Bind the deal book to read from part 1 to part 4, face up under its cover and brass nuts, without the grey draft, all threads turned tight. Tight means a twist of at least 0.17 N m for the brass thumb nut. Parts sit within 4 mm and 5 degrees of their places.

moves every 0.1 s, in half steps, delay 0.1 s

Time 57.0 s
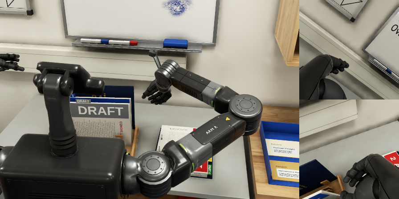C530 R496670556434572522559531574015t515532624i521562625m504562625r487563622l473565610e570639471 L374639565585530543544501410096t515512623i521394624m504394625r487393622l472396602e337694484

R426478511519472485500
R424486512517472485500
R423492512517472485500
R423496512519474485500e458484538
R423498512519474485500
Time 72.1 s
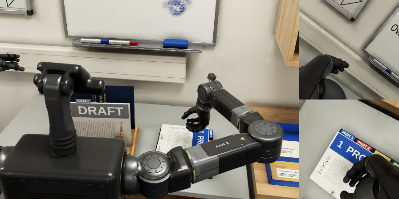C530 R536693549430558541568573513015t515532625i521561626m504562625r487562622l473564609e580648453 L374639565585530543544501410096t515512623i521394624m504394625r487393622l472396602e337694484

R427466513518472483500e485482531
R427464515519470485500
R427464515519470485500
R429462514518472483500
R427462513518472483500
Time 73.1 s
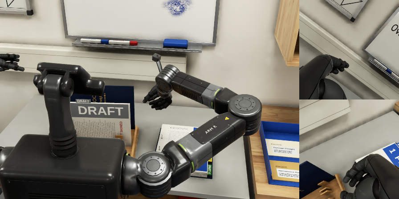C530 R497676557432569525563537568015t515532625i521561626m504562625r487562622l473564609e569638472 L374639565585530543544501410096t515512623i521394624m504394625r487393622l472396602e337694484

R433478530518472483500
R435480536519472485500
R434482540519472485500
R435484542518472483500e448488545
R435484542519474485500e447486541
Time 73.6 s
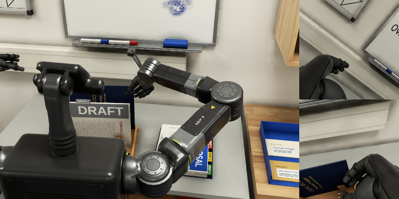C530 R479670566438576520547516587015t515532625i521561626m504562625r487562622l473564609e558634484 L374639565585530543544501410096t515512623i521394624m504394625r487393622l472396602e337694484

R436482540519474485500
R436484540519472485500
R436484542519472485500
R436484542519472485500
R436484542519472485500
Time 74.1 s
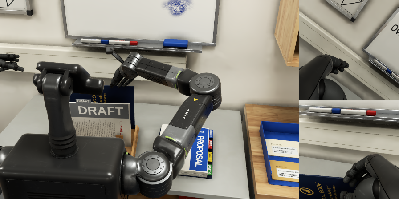C530 R461667578445582517524495597015t515532625i521561626m504562625r487562622l473564609e543632494 L374639565585530543544501410096t515512623i521394624m504394625r487393622l472396602e337694484

R440486539517476485500e437500529
R462490522512486491500e457496518
hold
hold
R505496497
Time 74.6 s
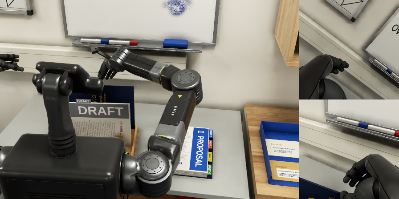C530 R449665586451585518505483598015t515532625i521561626m504562625r487562622l473564609e531632500 L373639566585530543544501410096t515512623i521394624m504394625r487393622l472396602e337694484

R501500498
R488518501
R476536502
R476542502
R485538500
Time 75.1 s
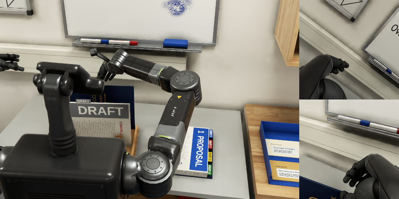C530 R446669586450585518506483598015t515532625i521561626m504562625r487562622l473564609e529634501 L374639565585530543544501410096t515512623i521394624m504394625r487393622l472396602e337694484

R496536499
R501534498t500504500i500497500m500498501r500497500l500498500e497514505
R501522498t500506500i500494500m500496501r500495500l500496500e497506503
R501508496t500506500m500495500r500495500l500496500
Rt500506500i500494500m500494500r500495500l500496500
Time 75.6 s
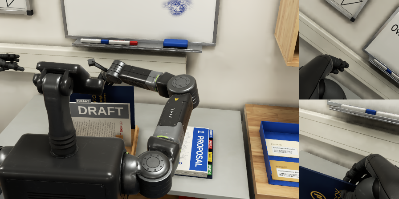C530 R444678587450585518506483598009t515535625i521559626m504560626r487559622l473562609e528638503 L374639565585530543544501410096t515512623i521394624m504394625r487393622l472396602e337694484

Rt500505500i500494500m500494500r500495500l500496500
Rt500501500i500498500m500494500r500495500l500496500
Rt501510496i499494497m500498498r500494500l500492500
Rt503527488i498486493m501496496
R502498499t506540477i498479489m501492494r501494497
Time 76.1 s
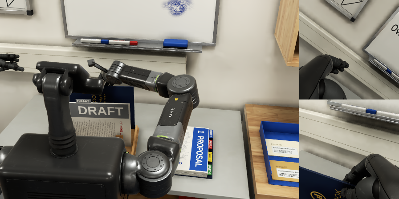C530 R444678586450585518506483598001t515538625i521554626m504553626r487552622l473555609e528638503 L374639565585530543544501410096t515512623i521394624m504394625r487393622l472396602e337694484

R504480499494498500500t506542475i498477488m501490494r502492496
R506448500485494500500t506540476m500491495l501497499
R513418501482492503500
R522408498482492503500
R538408496484494500500
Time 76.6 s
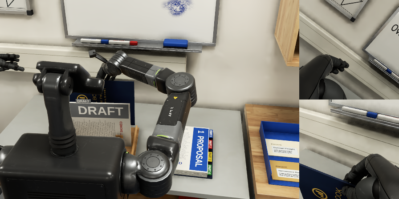C530 R445670587450586509502491600000t515541624i522554625m504553624r487551622l472551609e526636503 L374639566585530543544501410096t515512623i521394624m504394625r487393622l472396602e337694484

R557412497484496500500
R573422495484498500500
R585430494484500500500e505474488
R591440493482502503500e507474488
R593450490482504503500t504540476m501493497
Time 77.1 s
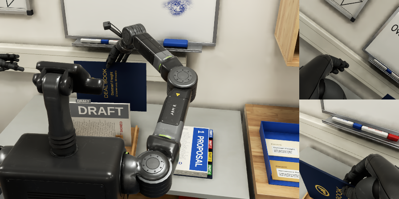C530 R460649586449586494499506600000t516541624i522554625m503552624r487550622l473549609e527629500 L374639565585530543544501410096t515512623i521394624m504394625r487393622l472396602e337694484

R591464484483508505500
R588480479481514505500
R584498474479520508500
R579510469480526509500
R580518465478528510500e562506469
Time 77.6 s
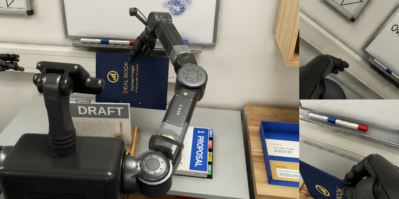C530 R483642582444581485508523597000t516541624i522554625m504552624r487550622l473549609e534627497 L374639565585530543544501410096t515512623i521394624m504394625r487393622l472396602e337694484

R577520463478528510500e559506466
R577520463478530510500e557510464
R575520464478530510500e552510463
R575520464478528512500
R575518464480528511500
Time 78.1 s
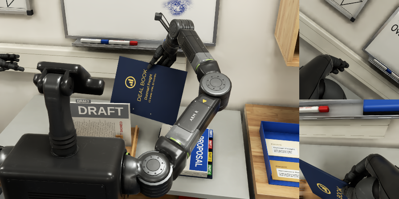C530 R503648573433573487530543585000t516540624i522554625m504552624r487550622l473549609e551630487 L374639565585530542544501410096t515512623i521394624m504394625r487393622l472396602e337694484

R577522463480528511500
R577520463481528513500
R575520462482528517500
R575522462484528519500
R573522462489528520500e544522449
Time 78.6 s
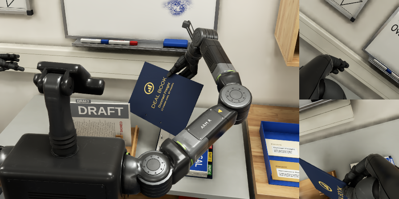C530 R523653565422562494543561566000t516540624i522553625m504552624r487550622l473549609e564635477 L374639565585530542544501410096t515512623i521394624m504394625r487393622l472396602e337694484

R575522462489528521500e542524448
R573520462489528521500e537522445
R573522462487528522500
R573520462489528521500
R571520463489526521500
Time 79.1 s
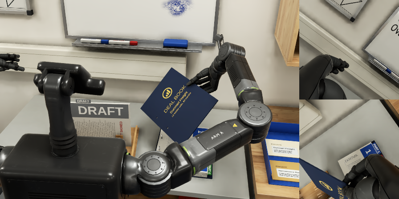C530 R542659556412546511546576547000t515540624i522553625m504552624r487550622l473549609e575641462 L374639565585530542544501410096t515512623i521394624m504394625r487393622l472396602e337694484

R566526462490528523500
R559530466490528523500
R546542469490526523500t503541476m501494497r501493496
R531558475492526525500
R513576480496526526500
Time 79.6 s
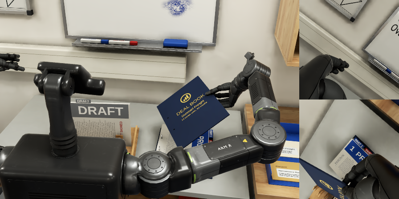C530 R559667548409530530538588529000t515540624i522553625m504552624r487550622l473549609e582649449 L374639565585530543544501410096t515512623i521394624m504394625r487393622l472396602e337694484

R498588486499526527500
R489596488499524527500
R485598490501524529500
R483598490501526529500
R483602490501526529500
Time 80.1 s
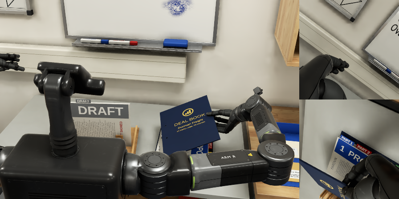C530 R559690546414509550522596520000t515540624i522553625m504553624r487551621l473549609e584657437 L374639565585530543544501410096t515512623i521394624m504394625r487393622l472396602e337694484

R488578493501520520500
R493538496501510510500
R496506499
hold
hold
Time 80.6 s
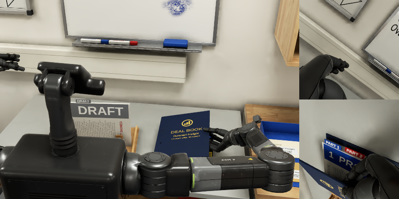C530 R557706545422497562510598518000t515540624i522553625m504553624r487551621l473549609e585660434 L374639565585530543544501410096t515512623i521394624m504394625r487393622l472396602e337694484

R495508495500500506500t504541475i498479489m500494498
R492520492496502509500
R494520493496502509500
R497514495
R499512496
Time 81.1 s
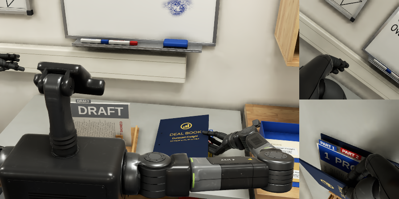C530 R556710544423495563507598516000t514540624i520553625m504553625r487551621l473549609e585661435 L374639565585530543544501410096t515512623i521394624m504394625r487393622l472396602e337694484

R499510498e500498508
R498504499e500496508
hold
R498498499
hold
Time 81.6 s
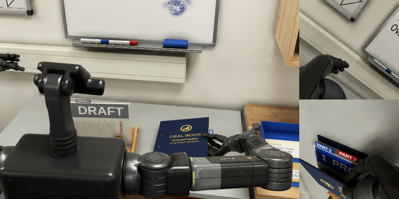C530 R556712543423494563506598516000t514540624i520553625m504553625r487551621l473549609e585661436 L374639565585530543544501410096t515512623i521394624m504394625r487393622l472396602e337694484

R498498499498500501500t503532483i500483492m500496498r502493497
R498496499496502499500t500512496i500494498m500499499r501498499
R496496499493502496500t500499500i502500500m500501500r500501500l500501500
R496496499485502490500t500499500i502501500m500501500r500502500l500502500
R496498499475502484500t500499499i501502499m500502500r500502500l500503500
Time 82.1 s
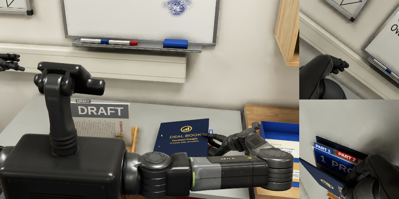C530 R556712543423499564509599512001t515538625i520554625m504554625r487552621l473550609e585660435 L374639565585530543544501410096t515512623i521394624m504394625r487393622l472396602e337694484

R498498501472504480500t500499499i500503500m500503500r500502500l500503500
R499498502472504480500t500495499i500506500m500506500r500505500l499507501
R499500502472506480500t500493500i501506501m500506501r500507500l499510500
R499502502470506481500t501495500r500508499l500510500
R500502500470504481500t501499500r501508499l500507499
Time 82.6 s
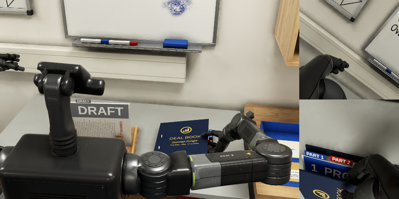C530 R556714544428528563526596487014t514532624i520561625m504561625r487560622l472561609e584658439 L374639565585530543544501410096t515512623i521394624m504394625r487393622l472396602e337694484

R504502501472504480500l501507499
R508502500475504482500r501500500
R512502499479504485500r500497501
R515504496487502491500l501499500
R521502494493502496500
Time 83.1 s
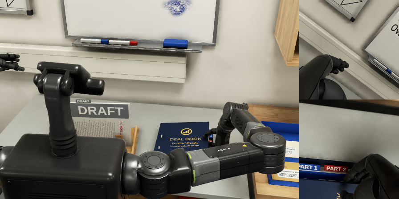C530 R559716544436552557539585466015t515532624i521562626m504562626r487564622l473570608e583655447 L374639565585530543544501410096t515512623i521394624m504394625r487393622l472396602e337694484

R527500493l500498501
R531496494l499498501
R535492493l499498501
R535490493l499496500
R523494494
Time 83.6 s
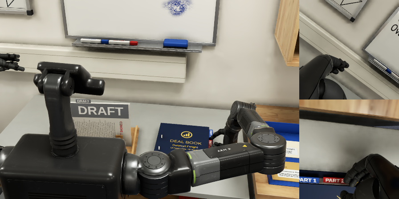C530 R567716542437554556540584464015t515532624i521562626m504562626r487563622l473568609e583655447 L374639565585530543544501410096t515512623i521394624m504394625r487393622l472396602e337694484

hold
hold
hold
R495478497509482487500
R491462496521466476500e507488478
R484458496525458471500
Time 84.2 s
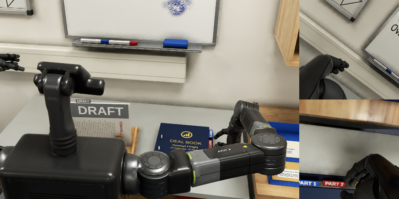C530 R569715542436555554544584468015t515532624i521562626m504562626r487563622l472565609e583655446 L374639565585530543544501410096t515512623i521394624m504394625r487393622l472396602e337694484

R481468497525458471500
R476478496525458469500
R471486499525458469500
R469490500525456471500
R467492498525456471500
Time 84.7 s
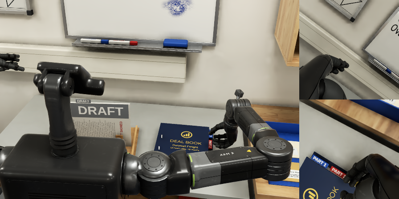C530 R563708541434562542571570509015t515532624i521562626m504562626r487563622l472565609e584654439 L374639565585530543544501410096t515512623i521394624m504394625r487393622l472396602e337694484

R466492497525458471500
R467490498525458471500
R467490498525458471500
R467492498525456469500
R466492497525456469500
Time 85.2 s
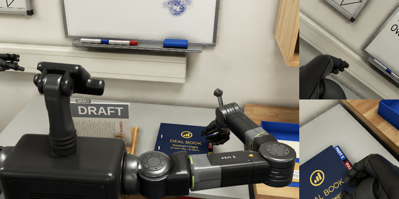C530 R555706540437571532574542552015t515532624i521562626m504562626r487563622l472565609e585655435 L374639565585530543544501410096t515512623i521394624m504394625r487393622l472396602e337694484

R466492497525456471500
R466492497525458471500
R467492498525458471500
R467490498525458471500
R468492498524460473500
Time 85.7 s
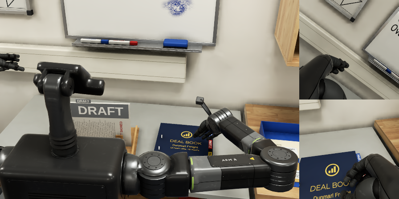C530 R546705539448581526553507584015t515532624i521562626m504562626r487563622l472565609e585656432 L374639565585530543544501410096t515512623i521394624m504394625r487393622l472396602e337694484

R481494497516474483500
R493498498
hold
hold
hold
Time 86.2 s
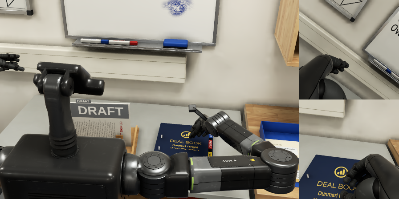C530 R542704539453584526536491593015t515532624i521562626m504562626r487563622l472565609e585657431 L374639565585530543544501410096t515512623i521394624m504394625r487393622l472396602e337694484

hold
hold
R502498499
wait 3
Rt500499501i500502501m500501500
Rt499490502i501513502m500507501r501495497l500499500
Rt499474503i502528502m501522503r502482483l504488494
Rt500464500i502537499m502533502r502476464l507477479
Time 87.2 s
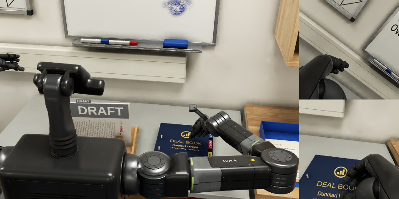C530 R543704539453584526536491593021t515529625i521566627m504564626r488561621l472564609e585657431 L374639565585530543544501410096t515512623i521394624m504394625r487393622l472396602e337694484

Rt501467496i502527497m503534498r502483456l506476461
Ri501516497m502523497r501495467l502490462
Rl500499477
Rm500504499l500501489
Rt500499500r500502496
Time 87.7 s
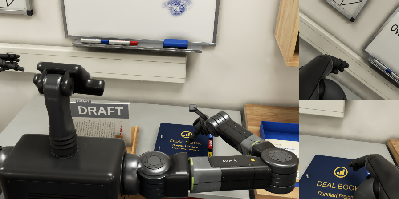C530 R543704539453584526536491593096t515489623i524605625m506605626r490538570l478539565e585657431 L374639565585530543544501410096t515512623i521394624m504394625r487393622l472396602e337694484

hold
Rr500500499l500500499
Rr500500499
R476500496503488495500t500505501i500495500m500494500
R434502493509468487500t500511501i500489500m500489500
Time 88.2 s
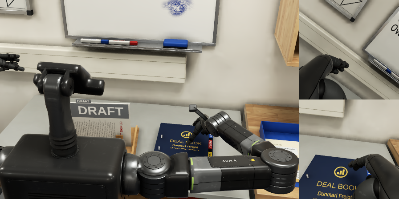C530 R543704539453584526536491593096t515488623i524604625m506606625r490539567l479539560e585657431 L374639565585530543544501410096t515512623i521394624m504394625r487393622l472396602e337694484

R402504489512454482500t500511501i500490500m500488500e499494529
R393504485513450480500t500513500i500494499m500488500e498490540
R393504485516448481500t500512500i500493499m500488500e495490545
R393504485514448482500t500512500i500489500m500488500e491492554
R393504485514450482500t500513500i500489500m500488500e489488561
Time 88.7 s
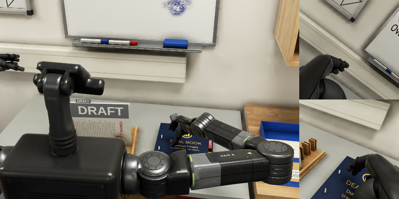C530 R520705536458589519496478597069t515505624i523590626m506589625r490540566l479539560e584655439 L374639565585530543544501410096t515512623i521394624m504394625r487393622l472396602e337694484

R393502485514450482500t500511500i500488500m500488500e483488569
R395504484514450482500t500510500i500489500m500493500e478486574
R393504485514450482500t500502500i500495500m500495500
R392504483514450482500t500502500i500496500m500497500
R392504483514448482500t500502499
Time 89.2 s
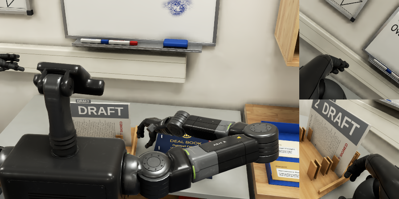C530 R492707532467593512449471581037t515520624i523573626m506573625r490540566l479539560e579652457 L374639565585530543544501410096t515512623i521394624m504394625r487393622l472396602e337694484

R394504482514448482500t501516496i499490498m500492497r500501498l500500498
R394504482514450482500t500501500i500499500m500499500r500501500l501500500e434470594
R394502482514450482500t500510499i500495499m500495499r500500499l500500499e422466589
R394502482514450482500t499494502i501504501m500503502r500500501l500500501e411468587
R394504482514450482500m500503501e407476580 Le499498496
